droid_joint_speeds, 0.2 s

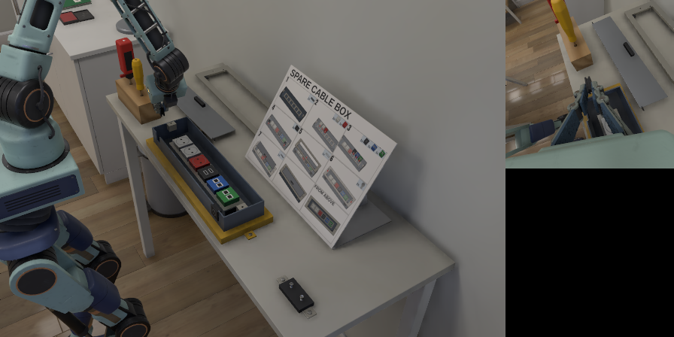R joints -33 33 -39 132 82 59 25, 402 166 130, 8 61 -78, 99 -11 2, 11. Torso joints 385. Base. Camera -25 -1100 974, 39 67 -64, 87 -50 0

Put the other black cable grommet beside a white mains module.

[0.34, 0.03, -0.20, 0.03, -0.57, 0.31, -0.41, 1.00, 0.002, 0.000, 0.000, 0.00]
